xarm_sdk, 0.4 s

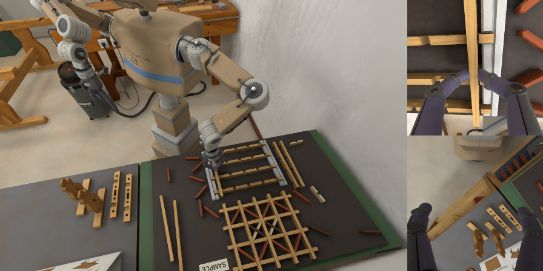R 345 -23 338, 0 0 -100, 0 100 0, 126, tips 0 -74 146, 0 74 147. L 231 476 56, -4 6 -100, 69 -72 -7, 5, tips 0 9 145, 0 -12 147. Base. Camera 609 697 881, -50 -36 -79, -54 84 -4
right.set_servo_cartesian([345.3, -23.4, 338.5, -179.9, 0.0, -180.0])
right.set_gripper_position(850)
right.move_thumb(0.0, -74.4, 146.1)
right.move_index(0.0, 73.6, 146.7)
left.set_servo_cartesian([231.2, 476.3, 55.9, -175.8, -0.5, 44.0])
left.set_gripper_position(33)
left.move_thumb(0.0, 9.3, 145.3)
left.move_index(0.0, -12.2, 146.6)
base.move(0.0, 0.0, 0.0)

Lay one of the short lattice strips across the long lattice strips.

right.set_servo_cartesian([345.6, -23.7, 338.3, -179.9, 0.0, -180.0])
left.set_servo_cartesian([231.5, 475.4, 43.3, -175.8, -0.5, 44.0])
left.set_gripper_position(0)
left.move_thumb(0.0, -19.1, 127.8)
left.move_index(0.0, 28.8, 117.8)
